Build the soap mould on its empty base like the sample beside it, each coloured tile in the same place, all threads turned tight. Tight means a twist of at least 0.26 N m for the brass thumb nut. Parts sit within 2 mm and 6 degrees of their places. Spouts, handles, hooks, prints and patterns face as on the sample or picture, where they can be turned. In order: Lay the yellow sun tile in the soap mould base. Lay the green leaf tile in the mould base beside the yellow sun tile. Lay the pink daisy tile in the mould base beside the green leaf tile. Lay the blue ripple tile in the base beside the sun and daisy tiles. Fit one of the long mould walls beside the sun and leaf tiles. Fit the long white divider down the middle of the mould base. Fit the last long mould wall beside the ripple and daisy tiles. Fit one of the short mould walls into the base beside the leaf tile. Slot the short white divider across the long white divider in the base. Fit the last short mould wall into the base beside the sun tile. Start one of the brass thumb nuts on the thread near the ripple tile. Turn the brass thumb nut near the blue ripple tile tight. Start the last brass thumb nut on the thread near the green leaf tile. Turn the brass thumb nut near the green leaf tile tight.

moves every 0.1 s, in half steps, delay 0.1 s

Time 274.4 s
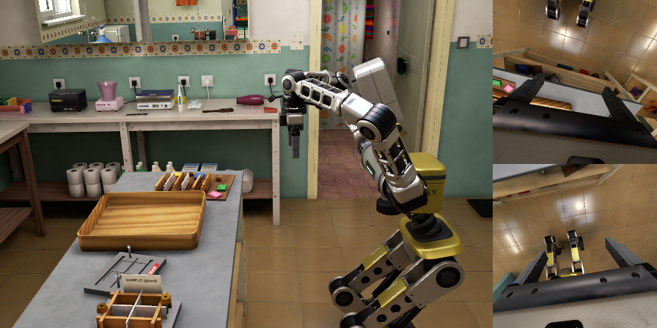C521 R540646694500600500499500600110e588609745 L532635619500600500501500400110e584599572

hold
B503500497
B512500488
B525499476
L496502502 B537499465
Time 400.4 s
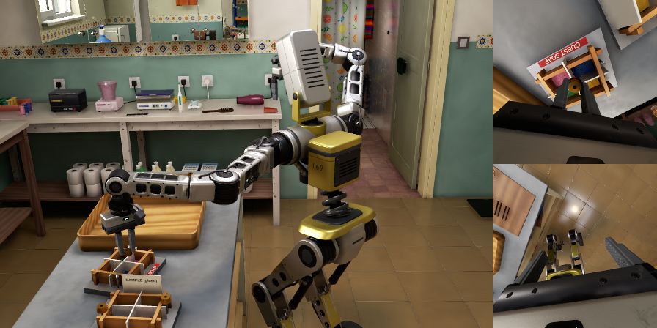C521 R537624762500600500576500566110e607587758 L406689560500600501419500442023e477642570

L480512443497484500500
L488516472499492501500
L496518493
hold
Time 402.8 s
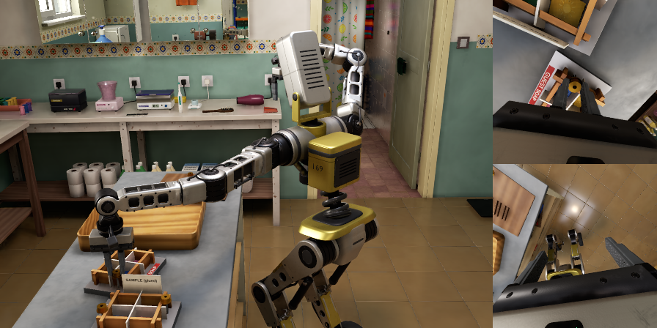C521 R537624762500600500576500566110e607588758 L402696547500600500400500503023e469643574

Re500498500 L501502501500608500500e500504500
L501502501500608500500
L503500500500608500500
L503500500500608500500
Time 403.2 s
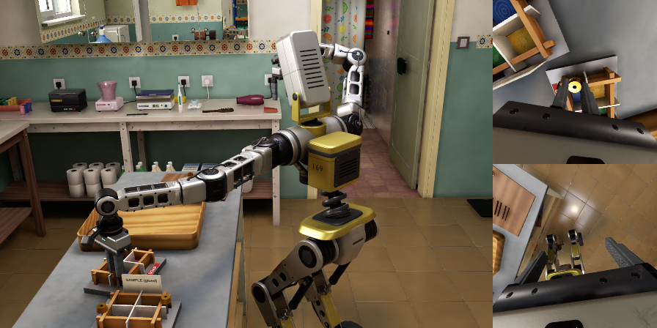C521 R537624762500600500576500566110e607587758 L402696547500600500441500580023e469642574

L503500500500608500500
Re500498500 L503502500500608500500e500504500
L503502500500608500500
L503500500500608500500
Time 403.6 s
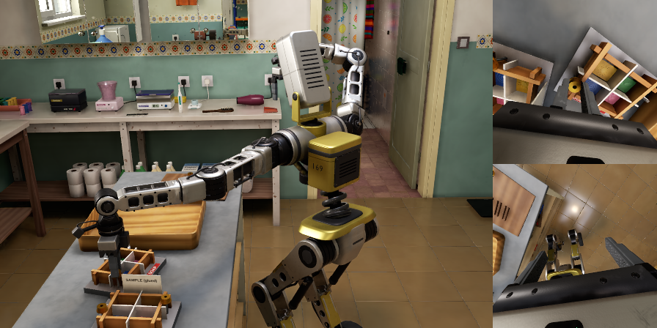C521 R537624762500600500576500566110e607587758 L402696547500600500517500599023e469642575

L504500498500608500500
L503500497500608500500e501504499
L503500497500608500500
L503500497500608500500
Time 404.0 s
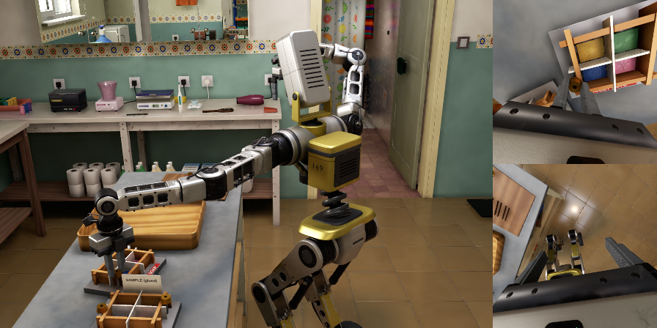C521 R537624762500600500576500566110e607587758 L402696547500600500583500556023e469642575

L503502497500608500500
L503502497500608500500
L500502497500608500500e501504499
L500502497500608500500
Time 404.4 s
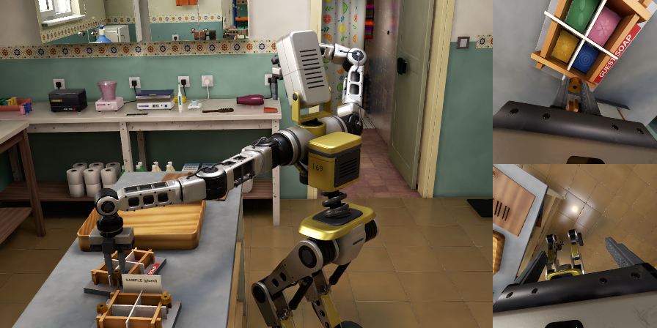C521 R537624762500600500576500566110e607587758 L402696547500600500599500488023e469642575

L500500497499604501500
L500500497499582501500
L500500497500554500500
L500500497500528500500
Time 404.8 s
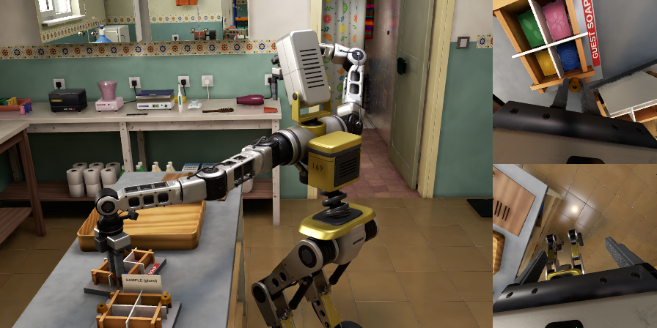C521 R537624762500600500576500566110e607587758 L402696547500600500566500425023e469642574

hold
hold
L500502497500498500510
L500502497500498500507
